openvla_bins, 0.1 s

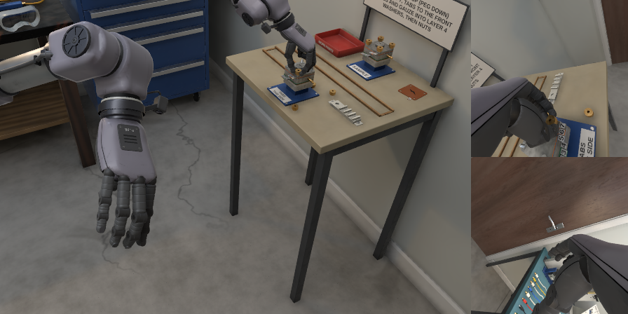R -172 84 661, -38 87 31, 56 49 -67, 96, tips 15 -12 123, 26 105 124, 5 106 125, -16 106 122, -40 102 103. L 189 -264 1355, -3 74 67, -95 -23 21, 11, tips 15 -35 124, 22 -60 125, 5 -60 125, -11 -40 64, -27 -38 58. Base. Camera 797, 3 -75 -66

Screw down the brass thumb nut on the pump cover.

128 128 128 128 128 128 255 128 128 128 128 128 128 128 128 128 128 128 128 128 128 128 127 128 128 127 148 146 0 128 128 128 128 128 128 128 129 128 128 128 127 128 128 128 128 128 128
